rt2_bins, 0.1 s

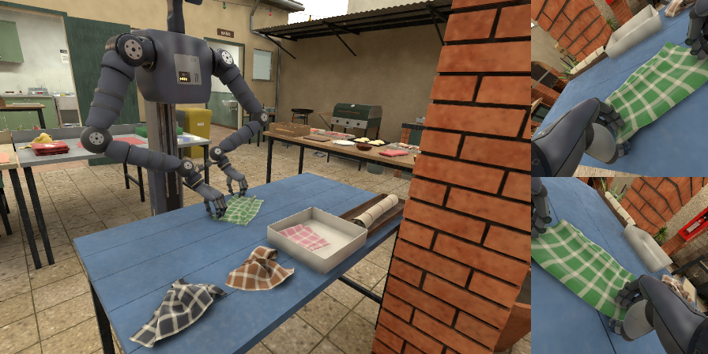R 340 -60 20, 7 3 -100, 90 43 8, 29, tips 15 25 124, 21 69 126, 4 69 126, -13 69 122, -28 72 109. L 258 148 19, 7 2 -100, -96 -28 -7, 28, tips 14 -25 124, 21 -68 125, 4 -69 125, -13 -69 122, -27 -72 109. Base. Camera 1105 -740 529, -57 75 -32, 79 62 4

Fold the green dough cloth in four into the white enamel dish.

0 128 128 126 128 128 128 177 128 128 128 128 128 128 128 128 128 128 128 128 128 128 128 128 128 127 128 128 128 179 128 128 128 128 128 128 128 128 128 128 128 128 128 128 128 128 128 128
